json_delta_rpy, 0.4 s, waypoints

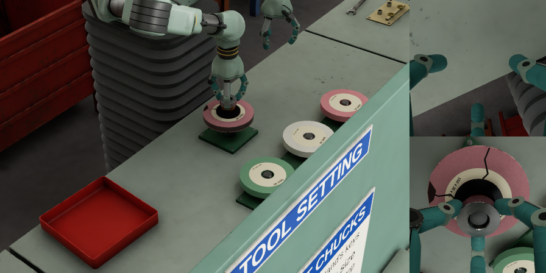R 405 -116 135, 0 0 -100, 100 7 0, 41, tips 0 -28 146, 26 15 146, -25 15 146. L 381 161 200, 0 0 -100, 0 -100 0, 80, tips 0 48 147, 41 -24 147, -41 -24 147. Base. Camera 1380 -1381 1226, -51 61 -61, 78 63 -3

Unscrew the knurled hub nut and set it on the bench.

{"right": {"position": {"x": 0.7, "y": 0.0, "z": 0.7}, "rotation": {"roll": 0.0, "pitch": 0.1, "yaw": 19.1}, "thumb": {"thumb_x": 0.0, "thumb_y": -1.2, "thumb_z": 0.0}, "index": {"index_x": 1.1, "index_y": 1.0, "index_z": 0.1}, "middle": {"middle_x": -1.1, "middle_y": 1.0, "middle_z": 0.1}}, "left": {"position": {"x": -0.1, "y": 0.0, "z": -0.1}, "rotation": {"roll": 0.0, "pitch": -0.1, "yaw": 0.0}, "thumb": {"thumb_x": 0.0, "thumb_y": 0.0, "thumb_z": -0.6}, "index": {"index_x": 0.3, "index_y": 0.3, "index_z": 0.1}, "middle": {"middle_x": 0.1, "middle_y": -0.5, "middle_z": 0.0}}, "base": {"forward": 0.2, "left": 0.0, "turn_left": 0.0}}
